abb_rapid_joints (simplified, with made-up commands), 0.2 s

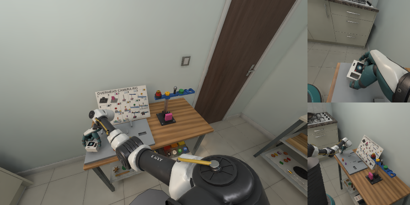R joints 51 -8 47 36 -82 -35, 597 -5 84, -32 28 -91, 66 75 0, 55, tips 15 -1 124, 15 94 125, 7 43 74, -10 40 66, -21 39 59. Torso joints 356. Base. Head -41 36. Camera 74 -60 710, 59 -53 -61, -66 -75 2
MoveAbsJ [51.0,-8.5,46.6,35.6,-82.2,-34.9], v10, fine, tool0;
g_MoveTo 54.9;
Set_thumb [14.9,-1.1,124.2];
Set_index [14.8,94.3,125.5];
Set_middle [6.6,43.4,74.3];
Set_ring [-9.8,39.9,65.7];
Set_little [-21.3,39.4,59.2];
Set_torso [355.5];
Set_base [0.0,0.0,0.0];
Set_head [-41.1,36.0];

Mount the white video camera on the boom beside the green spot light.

MoveAbsJ [50.9,-8.4,45.3,35.8,-81.0,-35.9], v50, fine, tool0;
g_MoveTo 55.1;
Set_thumb [14.9,-1.0,124.2];
Set_index [14.8,94.4,125.5];
Set_middle [6.6,43.5,73.6];
Set_ring [-9.9,39.8,65.6];
Set_little [-21.3,39.9,58.6];
Set_base [-0.1,0.2,0.0];
Set_head [-41.0,36.1];
